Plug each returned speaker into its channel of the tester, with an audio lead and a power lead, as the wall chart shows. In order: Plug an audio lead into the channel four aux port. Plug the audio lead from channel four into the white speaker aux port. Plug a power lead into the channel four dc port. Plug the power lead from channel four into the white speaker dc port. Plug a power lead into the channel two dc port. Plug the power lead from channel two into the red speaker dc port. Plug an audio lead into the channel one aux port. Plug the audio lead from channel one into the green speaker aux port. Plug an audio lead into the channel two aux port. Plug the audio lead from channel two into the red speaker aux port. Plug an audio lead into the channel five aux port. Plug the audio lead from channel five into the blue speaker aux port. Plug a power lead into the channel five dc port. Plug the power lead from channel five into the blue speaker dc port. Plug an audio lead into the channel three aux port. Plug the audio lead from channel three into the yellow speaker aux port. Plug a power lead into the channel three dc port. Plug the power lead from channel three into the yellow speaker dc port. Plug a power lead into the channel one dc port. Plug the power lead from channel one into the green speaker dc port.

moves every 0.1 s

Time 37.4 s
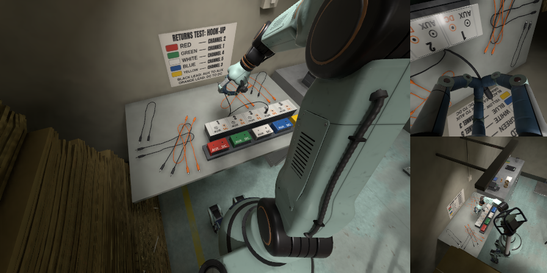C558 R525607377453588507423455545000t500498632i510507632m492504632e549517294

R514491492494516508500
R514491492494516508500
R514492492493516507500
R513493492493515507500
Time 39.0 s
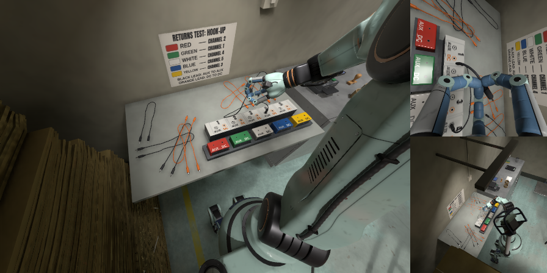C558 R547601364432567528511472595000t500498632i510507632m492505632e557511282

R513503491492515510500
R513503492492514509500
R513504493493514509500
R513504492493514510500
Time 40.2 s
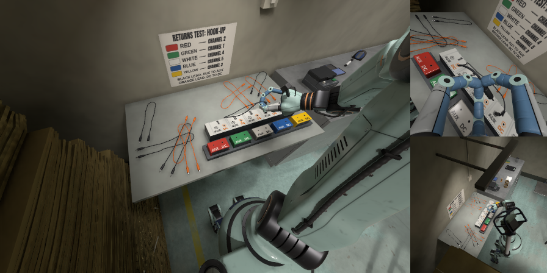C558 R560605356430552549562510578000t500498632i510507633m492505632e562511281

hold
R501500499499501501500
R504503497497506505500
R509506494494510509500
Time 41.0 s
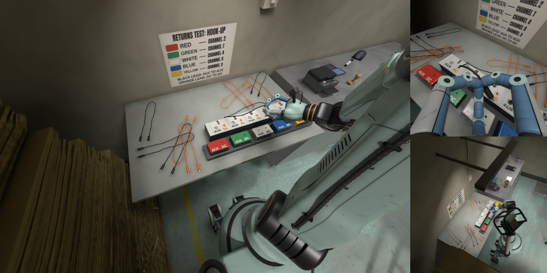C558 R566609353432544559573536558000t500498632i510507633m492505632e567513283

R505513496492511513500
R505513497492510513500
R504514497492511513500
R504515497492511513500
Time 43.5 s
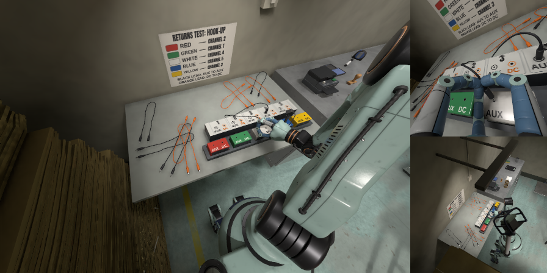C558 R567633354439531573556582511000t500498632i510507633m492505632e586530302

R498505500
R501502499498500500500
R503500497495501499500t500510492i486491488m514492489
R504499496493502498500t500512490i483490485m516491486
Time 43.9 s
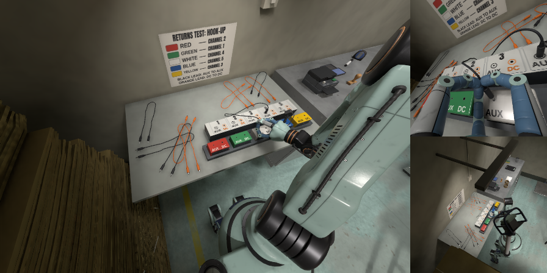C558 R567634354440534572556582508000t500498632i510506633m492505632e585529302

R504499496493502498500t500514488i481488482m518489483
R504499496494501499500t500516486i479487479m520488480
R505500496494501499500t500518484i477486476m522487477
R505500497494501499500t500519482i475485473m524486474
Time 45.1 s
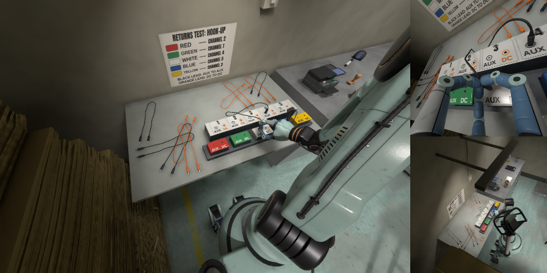C558 R570634351443546568559581494000t500497633i511506633m493505632e581523296

R500495500502498498500
R500492500503498497500
R499491499504498497500m505496496
R498492498503498497500t500505497i493496495m506496496
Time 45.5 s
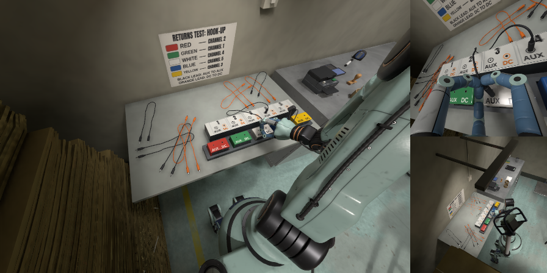C558 R569631351443546569562578499001t500497633i511506634m492505632e579521294

R499493497t500505496
R499495498501499500500t500506496i492495494m507495495
Ri491495493m508495494
Rt500507495i491494493m509494494
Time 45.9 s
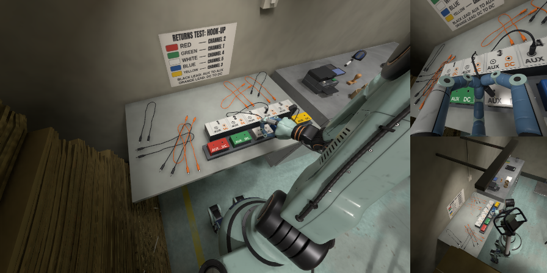C558 R569629350443545569563578501000t500498633i511507634m492505632e578520293

Ri490494492m509494493
Ri489493492m510494493
Rt500508494i489493491m510493492
R498503503t500509493i488493490m511493491
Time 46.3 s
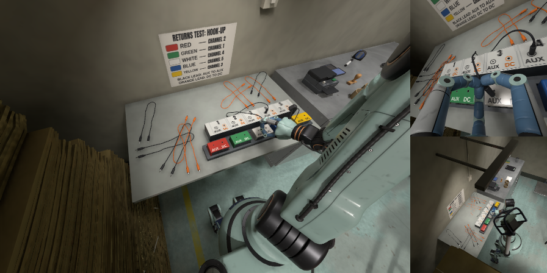C558 R569629351443545569563578501000t500498633i511507633m493505632e578520293

R495505506i487492490
R494506507i487492489m512492490
R494506507t500510492i486492489
R494506505m513492490
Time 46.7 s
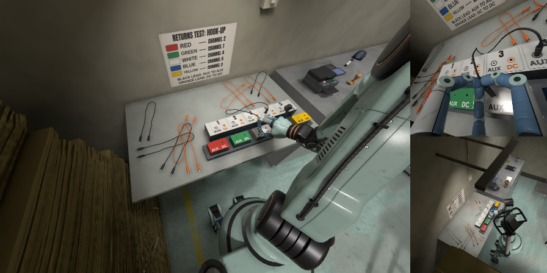C558 R566632353443545568563578501000t500498632i511507633m493505632e578522296

R496506504
R497507502
R498507501
R498505500
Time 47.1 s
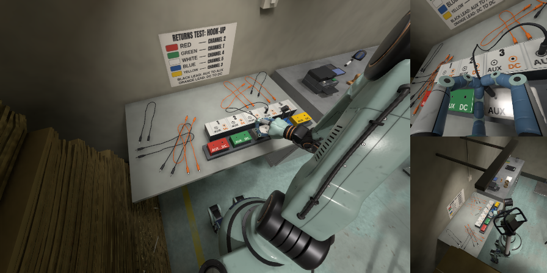C558 R565634354443545568563578501000t500498632i511507633m493505632e578524298

R499504500
R501501498499501500500
R504499497498501501500t500511491i485491487m514491488
R505499496498501501500t500513489i482490484m516490485
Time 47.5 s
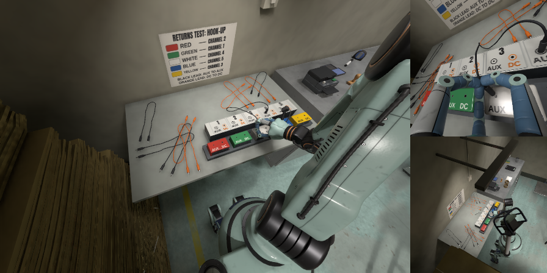C558 R566635354443546568562578500000t500498633i511506633m493505632e579524298

R505499497498501501500t500514488i481489483m517489484
R505499497498501502500i480489482
R505500497t500513490i483490486m515490487
R505500497499501501500t500510492i486492489m512492490
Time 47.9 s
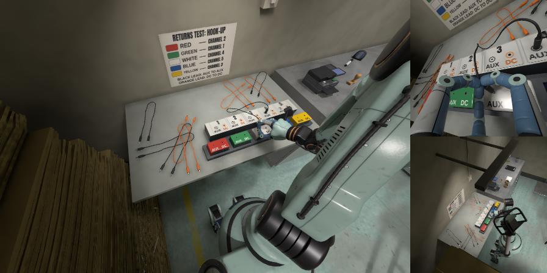C558 R567634352443546568561579497000t500498632i510506633m493505632e579523297

R505500497498502502500t500508494i490494492m509494493
R505500496t500505497i493496495m505496496
R504500497498501501500t500504497i495497496m504497497
R503500498
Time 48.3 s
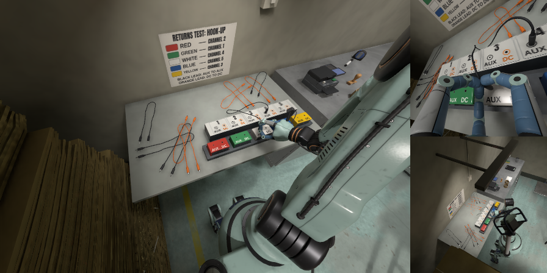C558 R569634351443547568559580494001t500497633i511506634m493505632e580523296

hold
hold
hold
hold
R500502500
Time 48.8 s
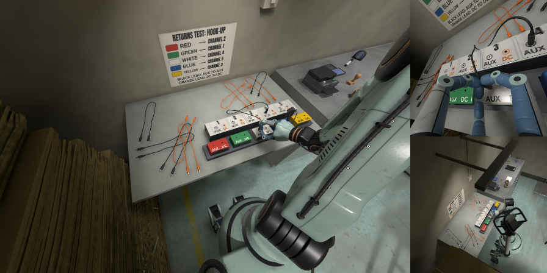C558 R569634351443547568559580494001t500497633i511506634m493505632e580523296

R500505500
R500507500i494497496m505496497
R500507500t500506497i493497495m506496496
R500507500i492496495
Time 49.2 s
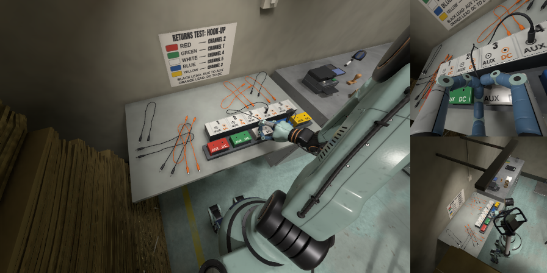C558 R570636351444547568559580494001t500496633i511506633m492505632e582524297

R500508499t500507496i491496494m507495495
R500508499t500508495m508495494
R500508500i490497494
Rt500510494i489498493m509495493
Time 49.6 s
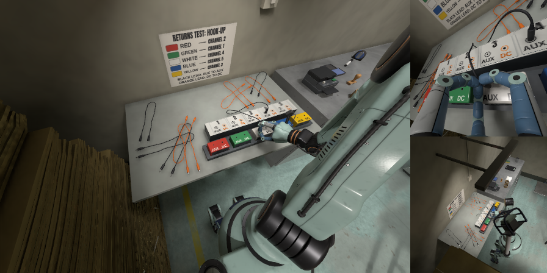C557 R570637351444547568559580494001t500495633i512502632m492504632e583525299

Ri488498493m510495493
Rt500511493i487497492m511495492
hold
Rt500511492i486496491m512494490
R500505500t500512492m512493490
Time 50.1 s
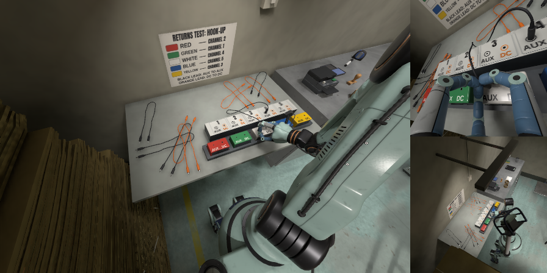C558 R570638351444547568559580494000t500496633i512502632m493504632e583526299

R500506500t500512491i485496490m513493489
Rt500513491i484495490
Rt500513490i483495489m514493488
Rt500514490i483495488m515492487
Ri482495488
Ri483494488
R500503500t500506494i490497492m508496492
R500501500t500489498i503505498m494504498
R500500500500500501500t500481499i512510500m484510500
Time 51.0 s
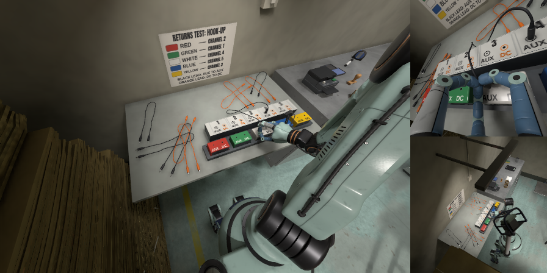C558 R570638351444547568559580494001t500495633i512502631m493503632e583526299

Rt500478501i514511502m484511502
R500500499t500482501i511511502
Rt500492501i504505501
R500499499t500498500m496503500
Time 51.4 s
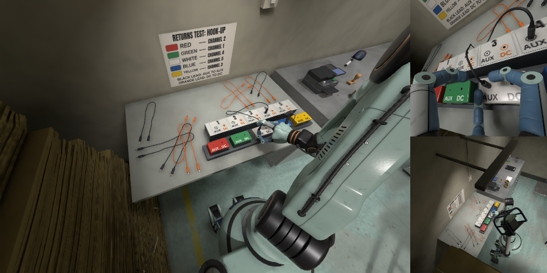C558 R570638351443546568559581494039t500471632i525514632m479512632e583526299

R503495497t500501500
R506488493m497502500
R509480489m499500500
R511474488
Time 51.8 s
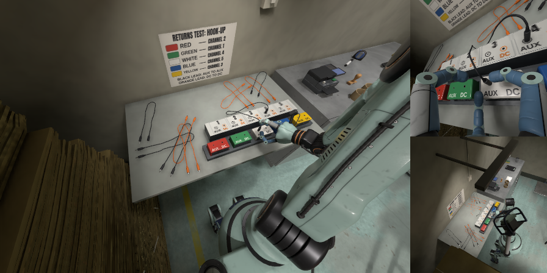C558 R572633348443546568559581494041t500472632i524514632m475515632e582522294

R509466490m501499500
R506459493
R503457496
R502459499
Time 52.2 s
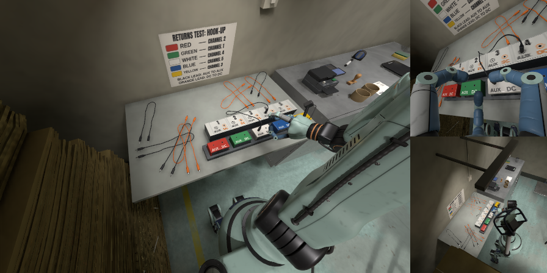C558 R575619344443546568559581494040t500472632i524514632m476514632e571513281

R501464500
R500472500
R500484500
hold
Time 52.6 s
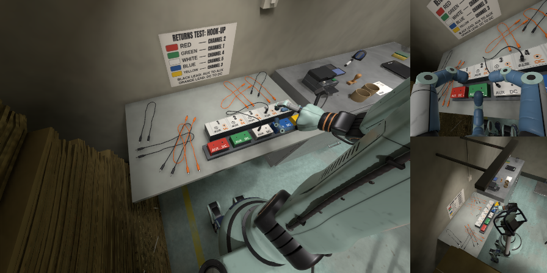C558 R575604344443547568559581494040t500472632i524514632m476514632e563509274

hold
hold
R500500500
B501497500
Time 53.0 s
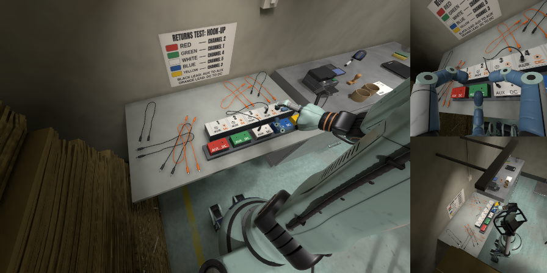C558 R575604344443546568559581494040t500472632i524514632m476514632e563509274

B504490500
B507483500
B510477500
B511473500
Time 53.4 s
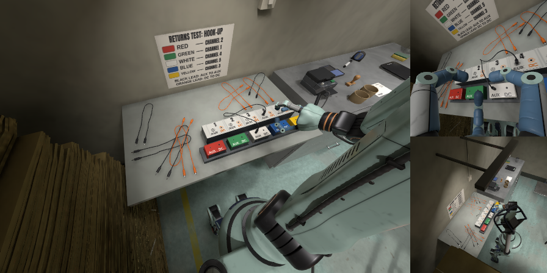C558 R575604344443546568559581494040t500472632i524514632m476514632e563509274

B513469500
B514467500
B514466500
B513466500
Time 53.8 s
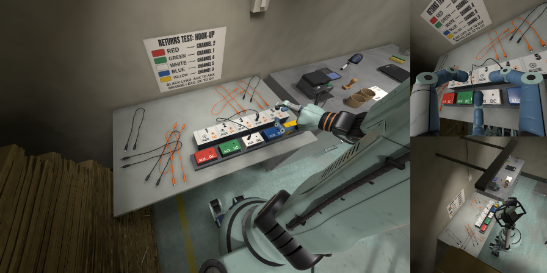C558 R575604344443546568559581494040t500472632i524514632m476514632e563509274

B513469500
B512472500
B509477500
B507483500
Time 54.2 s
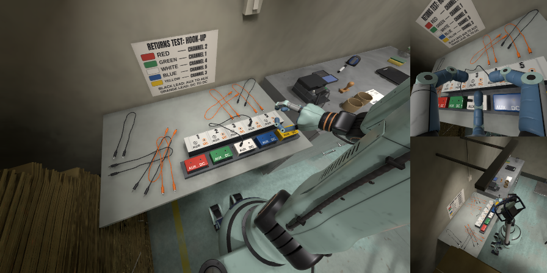C558 R575605344443546568559581494040t500472632i524514632m476514632e564509274

B504490500
hold
hold
hold
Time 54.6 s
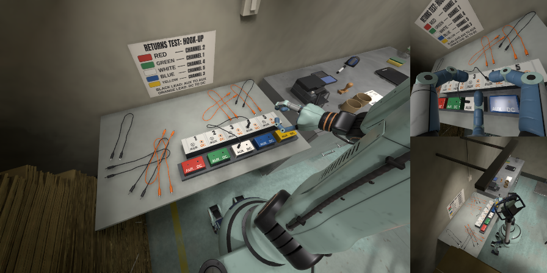C558 R575605344443546568559581494040t500472632i524514632m476514632e563509274

hold
hold
R499500506501498499500
R497500512501495497500
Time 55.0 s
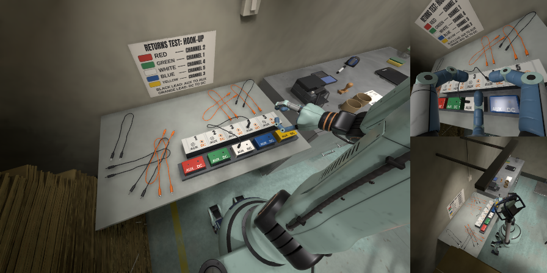C558 R575604345443546568559580495040t500472632i524514632m476514632e563509274

R497500515502492495500
R497500516503489493500
R497500517504487491500
R496500518504486490500
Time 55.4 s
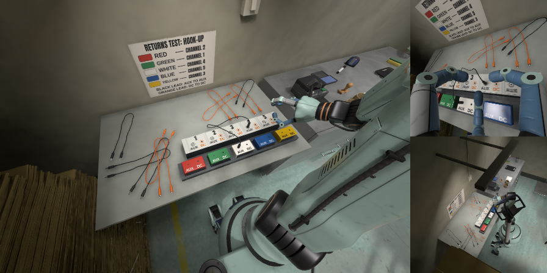C558 R573605352437550560567574508040t500472632i524514632m476514632e565511278

R496499519505486490500
R496499520505486490500
R496500520505486490500
R495500520506485490500
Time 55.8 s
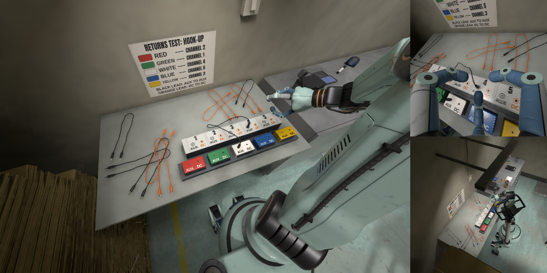C558 R572604359434555551573563526040t500472632i524514632m476514632e566513283

R495500521506485490500
R495499521506486490500
R495499520506486490500
R495500520506486490500
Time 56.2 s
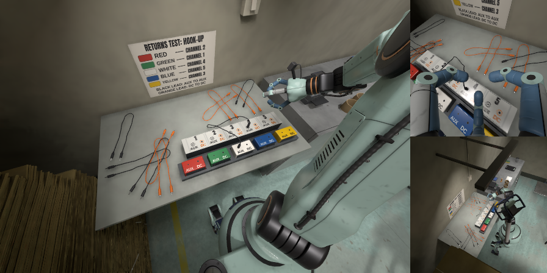C558 R569604368433563540573547550040t500472632i524514632m476514632e567515289

R495500521506486490500
R495500522507486491500
R495500522507486491500
R495500522507486490500
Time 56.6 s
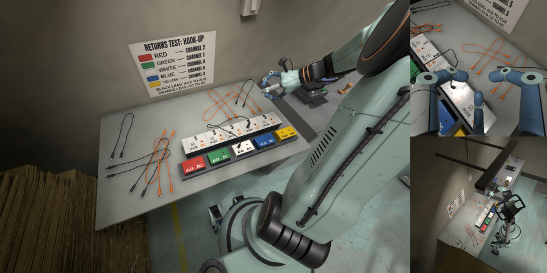C558 R567605376434568532567533566040t500472632i524514632m476514632e568519295

R495500522507486489500
R494500522507486490500
R494501522507486490500
R494501522507486490500
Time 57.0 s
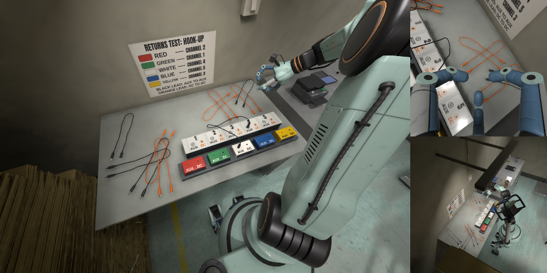C558 R565605386439575526555516582040t500472632i524514632m476514632e567522301

R494501522507487490500
R494501523508487490500
R494502523508486490500
R494503523507486490500
